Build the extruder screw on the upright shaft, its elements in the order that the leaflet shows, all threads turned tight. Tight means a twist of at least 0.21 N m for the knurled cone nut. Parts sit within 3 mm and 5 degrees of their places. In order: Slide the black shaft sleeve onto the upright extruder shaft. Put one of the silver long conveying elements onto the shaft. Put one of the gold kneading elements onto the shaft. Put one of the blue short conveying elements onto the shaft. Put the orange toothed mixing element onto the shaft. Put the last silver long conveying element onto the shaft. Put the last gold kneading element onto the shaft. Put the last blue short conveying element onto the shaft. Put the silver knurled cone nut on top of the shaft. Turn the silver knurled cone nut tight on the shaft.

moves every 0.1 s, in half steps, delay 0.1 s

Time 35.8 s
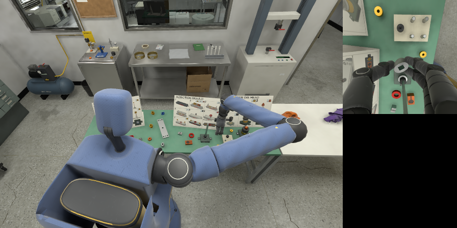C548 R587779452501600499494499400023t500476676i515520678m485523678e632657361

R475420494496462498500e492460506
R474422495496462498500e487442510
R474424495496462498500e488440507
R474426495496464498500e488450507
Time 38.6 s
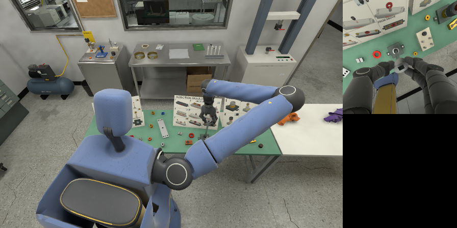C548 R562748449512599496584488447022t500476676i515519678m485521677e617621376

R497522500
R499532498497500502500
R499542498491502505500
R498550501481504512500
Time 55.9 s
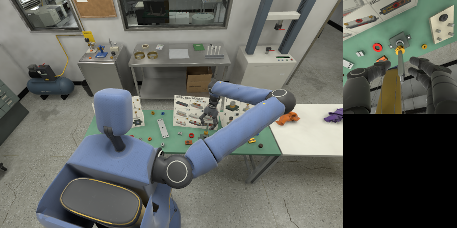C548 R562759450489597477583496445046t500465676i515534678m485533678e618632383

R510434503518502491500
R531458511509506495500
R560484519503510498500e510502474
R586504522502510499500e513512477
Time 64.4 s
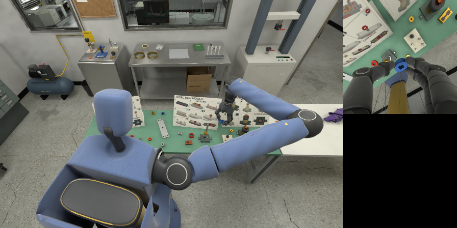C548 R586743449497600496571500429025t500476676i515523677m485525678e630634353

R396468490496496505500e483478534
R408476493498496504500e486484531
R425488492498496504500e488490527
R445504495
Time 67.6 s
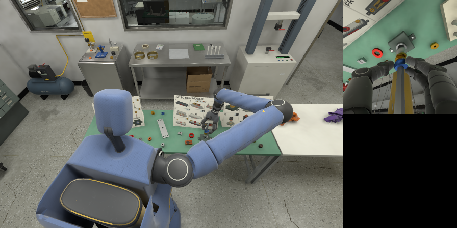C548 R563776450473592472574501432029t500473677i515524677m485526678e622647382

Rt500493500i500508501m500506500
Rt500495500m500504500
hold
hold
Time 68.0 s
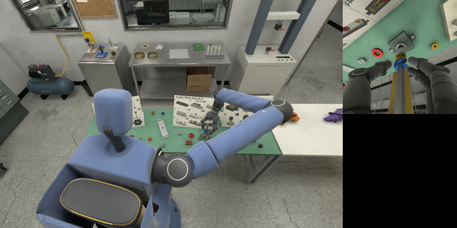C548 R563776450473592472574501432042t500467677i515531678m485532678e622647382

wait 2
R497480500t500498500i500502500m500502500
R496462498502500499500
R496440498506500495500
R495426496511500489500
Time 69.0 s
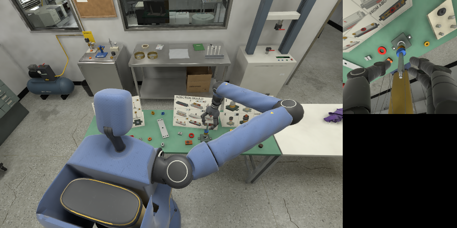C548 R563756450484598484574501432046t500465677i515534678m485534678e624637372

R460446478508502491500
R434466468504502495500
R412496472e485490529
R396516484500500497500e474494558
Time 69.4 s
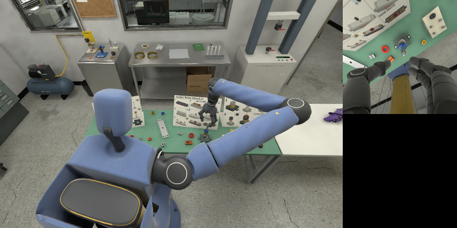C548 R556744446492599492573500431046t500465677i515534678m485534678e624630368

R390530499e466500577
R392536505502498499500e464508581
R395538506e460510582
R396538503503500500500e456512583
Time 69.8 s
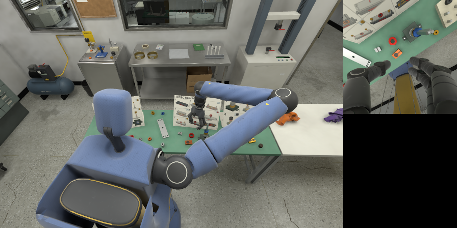C548 R534750445495600493573499432046t500465677i515534678m485534678e616629384

R396538503504500499500e448514586
R396538503e444518587
R394538504503500500500e439524588
R395538506503500500500e435526586
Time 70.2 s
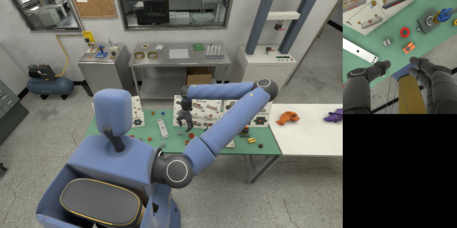C548 R513758446496600494573499432046t500465677i515534678m485534678e604630404

R395538506503500500500e431530584
R396540503503500500500e423530583
R397538504503500498500
R397538504
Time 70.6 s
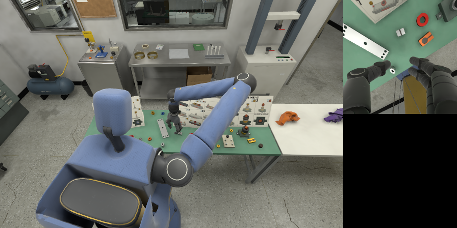C548 R491767447497600496573499432046t500465677i515534678m485534678e587635424

R397540504504500499500
R397540504e409534566
R397542504504498499500
R397542504
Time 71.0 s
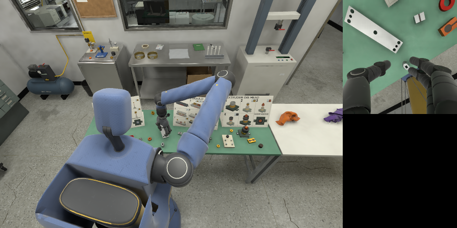C548 R469776448499600497573499432046t500465677i515534678m485534678e566641440

R398544503502500499500
R401544503502500499500
R418544503504500499500e419538535
R436542502
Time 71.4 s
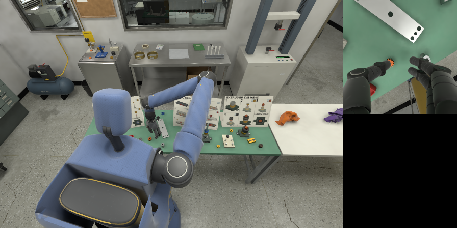C548 R448786450500600498574498432046t500465677i515534678m485534678e544650452

R460538501
R477534500
R490520500
R496506498
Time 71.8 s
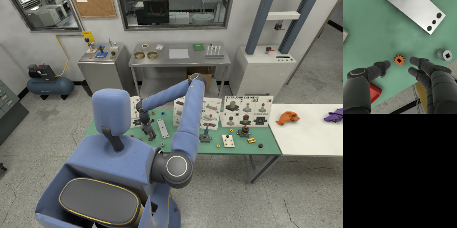C548 R439794450500600499574499432046t500465677i515534678m485534678e533657456

hold
hold
R497512500
R497526500
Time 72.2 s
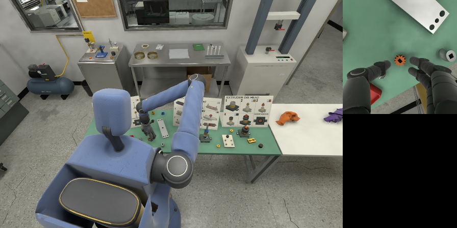C548 R438795450500600500574500432046t500465677i515534678m485534678e533658456

R499532498
R499526498
R499520498
R499514498
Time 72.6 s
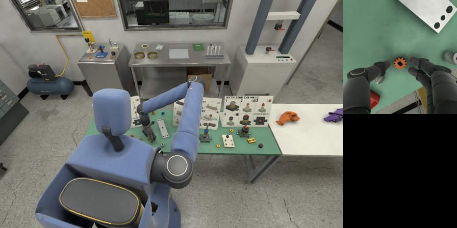C548 R438801450500600500574500433046t500465677i515534678m485534678e532663457

R497508500
hold
Rt500505500i500496500m500495500
R499502498
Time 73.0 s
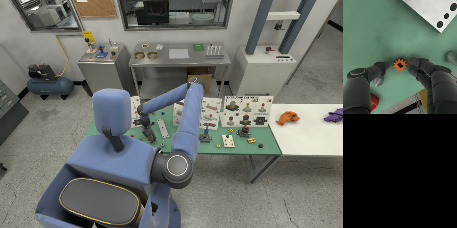C548 R438803450500600500574500432046t500465677i515534678m485534678e532664457

R499502498t500505500i500496500
Rt500505500i500496500m500496500
Rt500505500i500496500m500496500
Rt500505500i500496500m500496500
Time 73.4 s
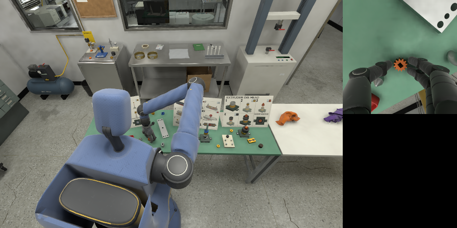C548 R438803450500600500574500432037t500470677i515529678m485529678e533664457

Rt500505500i500496500m500496500
Rt500505500i500496500m500496500
Rt500505500i500496500m500496500
Rt500501500i500496500m500499500
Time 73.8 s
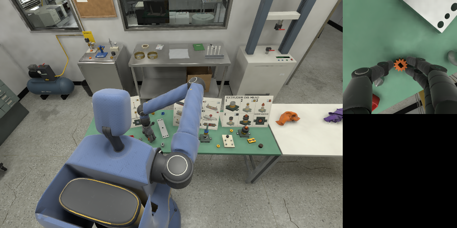C548 R438803450500600500574501432028t500474677i515524678m485525678e533664457

Rt500502499i500499500
Rt500506498i500498499m500497499
Rt500509497i500496498m500495498
Rt500509497
R499498498i500495499
R499492498
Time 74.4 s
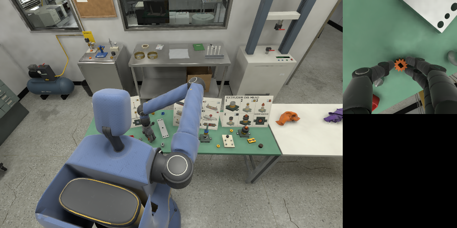C548 R438803450500600500574500432026t500475676i515523677m485523677e533664457

R498482497m500495499
R498472497
R499468498e500472497
R497466500e500472497
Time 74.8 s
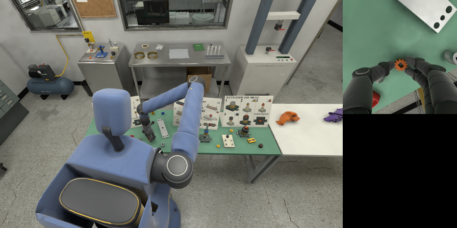C548 R438800450500600500574500432026t500476676i515523678m485524678e533662457

R497474500
R499488498
R499496498
hold
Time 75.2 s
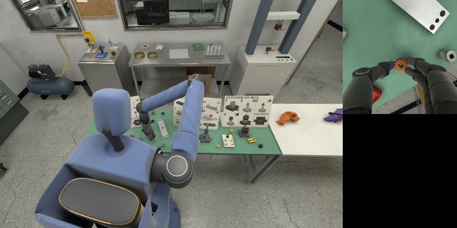C548 R438796450500600500574500432025t500476676i515523678m485524678e533658456

hold
R507480499499504498500
R520462500500512500500
R542450498500522500500
R560448499500530500500
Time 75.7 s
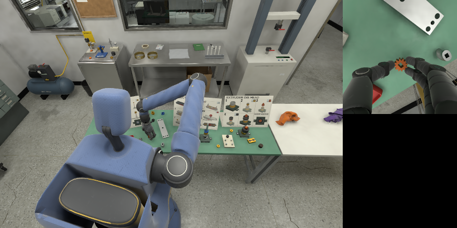C548 R440792450500600500571500430025t500476676i515523678m485524678e536655455

R573446499499536498500
R581448500499536498500e585462459
R587450501499536498500
R591450500499536498500
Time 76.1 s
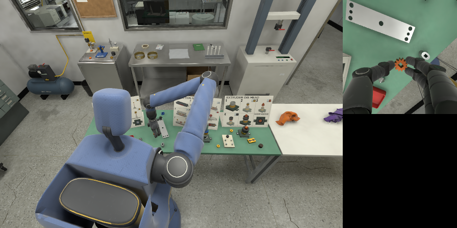C548 R456781450500600500552500415025t500476676i515523678m485524678e552648448

R595450502499536498500
R597452501499534498500e596470435
R597454501499534498500e591470432
R594454500499534498500e589474428
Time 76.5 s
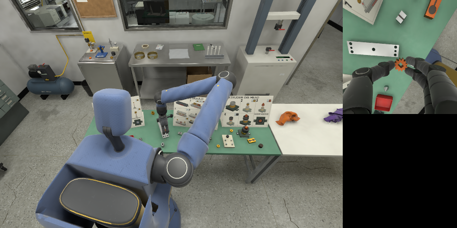C548 R476771451500600499528499404025t500476676i515523678m485524678e573641436

R595452502499536498500e585476424
R594452500499536498500e583478420
R597452501499536498500e577480417
R598452499497536500500e575484414
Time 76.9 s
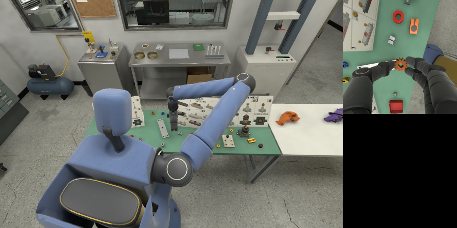C548 R497762451500600499503499400025t500476676i515523678m485524678e591635420

R596454499497536500500t500506499i500494498e572490413
R596452499499536498500e565490414
R597454501499534498500e558492415
R598454502499534498500e553494415
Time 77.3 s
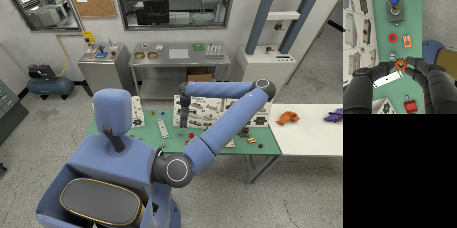C548 R518752452499600498476498403026t500476677i515523678m485524678e607632401

R597456501499534498500e549498419
R594456500499536498500e543494421
R588458500499536498500e525466428
R582462502499536498500e511442433
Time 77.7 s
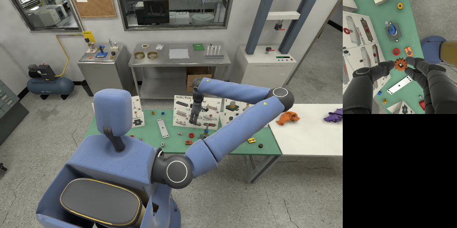C548 R539743452498600497452497412026t500475677i515523678m485524678e617630383

R572470502500534497500e510458444
R563482499500530497500e517494456
R547500499499522498500e518514471
R533512500499514498500
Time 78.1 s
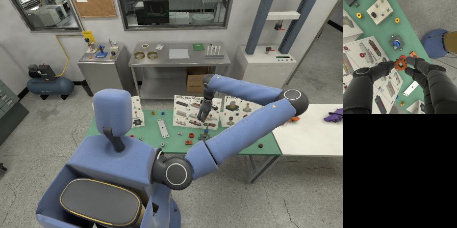C548 R555738452498600498432497426026t500475677i515523678m485524678e620623371

R514510499
R503500500502502499500
R496496498
hold
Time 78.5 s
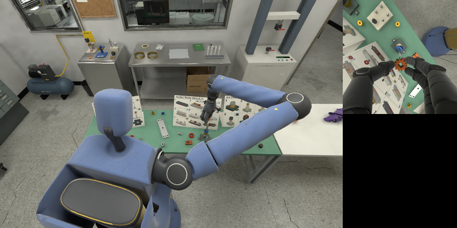C548 R560740453498600497428497431026t500475677i515523678m485524678e621625369

hold
hold
R507502489502500499500
R515510483504500495500
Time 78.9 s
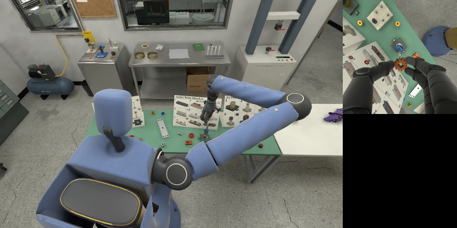C548 R560740453498600498428497431026t500475677i515523678m485524678e622625369

R515518481
R507524487503500498500
R504524495
R499520498
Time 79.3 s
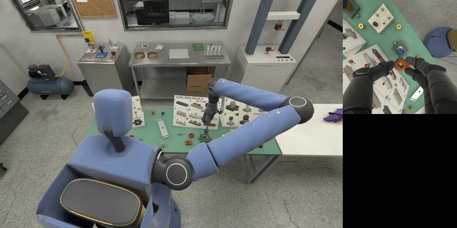C548 R563744450500600500428500431026t500475677i515523678m485524678e624628366

R497518500
R496518498e501508504
R498518497
R498520497
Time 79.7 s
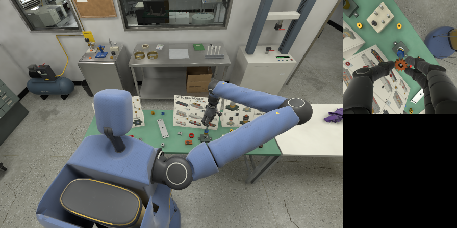C548 R563749450500600500428500431026t500475677i515523678m485524678e624630367

R499532498
R497544500
R497556500
R499560498e502530516
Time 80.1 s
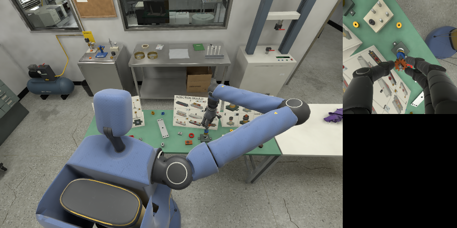C548 R563756450500600500428500431025t500476677i515523678m485524678e625633369

R499554498e503524510
R499544498
R496532498
R499520498t500505499i500495499m500496499e509530498
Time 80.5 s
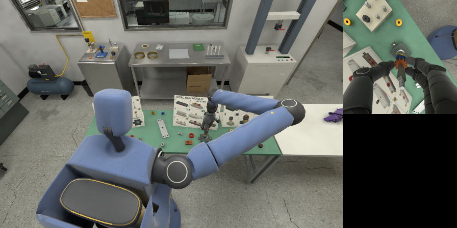C548 R563768450500600500428500431025t500476677i515523678m485524678e625638372

R499508498t500502500i500498500m500499500e508526497
Rt500499500i500501500m500501500
Rt500498500i500502500m500502500
Rt500496500i500503500m500503500
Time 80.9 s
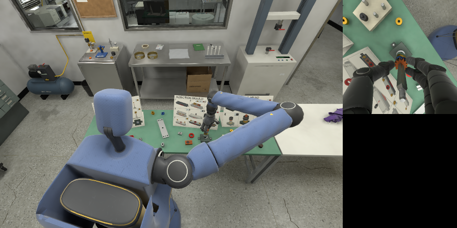C548 R563771450500600500428500431028t500474677i515525678m485525678e625642372

Rt500496500i500504500m500504500
Rt500493500i500507500m500507500
Ri500505500m500505500
hold
Rt500499499
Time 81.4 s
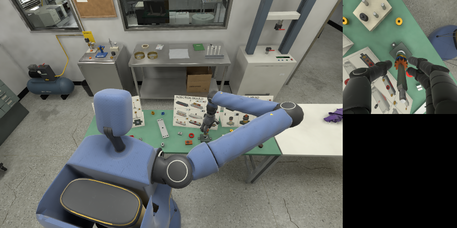C548 R564771450500600500428500431041t500468677i515531678m485531678e626642372

hold
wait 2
R496480498t500498500i500502500m500501500
R496458498
R496430498
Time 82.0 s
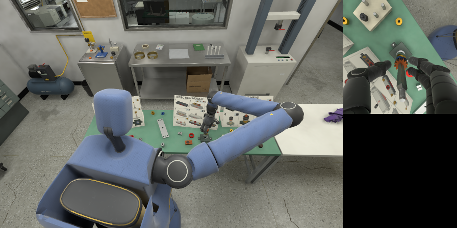C548 R564770450500600500428500431044t500466676i515532678m485532678e626641372

R496414498e498464478
R497410500e495460481
R493418501e493464488
R472446509497496500500
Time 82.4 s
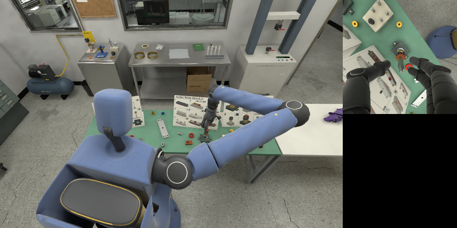C548 R563754450500600501428501431046t500465676i515534678m485533678e625634367

R448478515497494500500
R422510517499494498500
R403528512500494500500e467500574
R395538498500494500500e465504575
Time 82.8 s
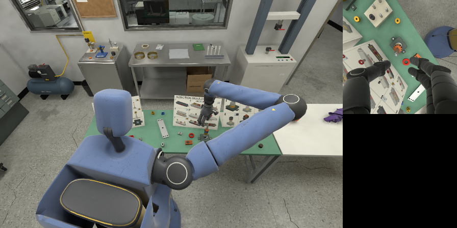C548 R554749452501600500430500429046t500465676i515534678m485533678e621630375

R395540488e465510573
R394542484501496502500e464518574
R395542486501496502500e461520576
R395542486501496502500e453522580
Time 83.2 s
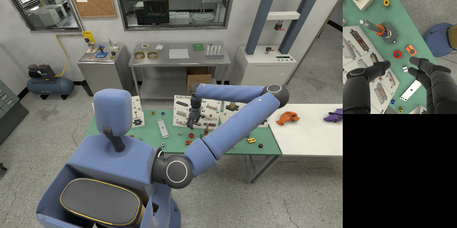C548 R532758451501600500432501426046t500465676i515534678m485533678e612630392

R396542487501496502500e447524579
R395544486500494503500e443528580
R396542484
R395542483500496500500
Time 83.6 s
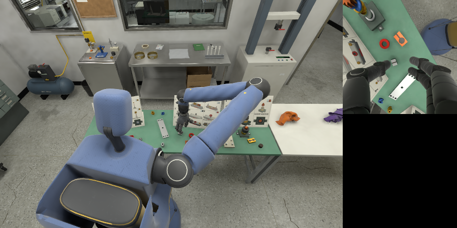C548 R511767448501600500435500424046t500465676i515534678m485533678e599634411

R396544484500496500500
R396546487501496502500e419538578
R399546487501496502500
R403546477501494502500
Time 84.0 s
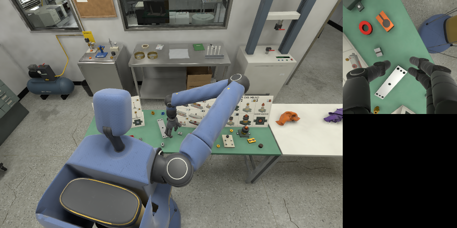C548 R489777446501600500437500422046t500465676i515534678m485533678e582641429

R413544464
R435540449501496502500
R461536444500496500500e465536527
R481534456500496500500e484532515
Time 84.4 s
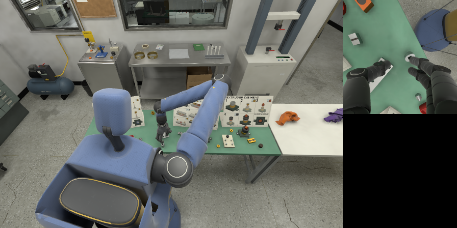C548 R472787439501600500439501420046t500465676i515534678m485533678e566650442

R492532473e498532507
R496520488e504520502
hold
hold
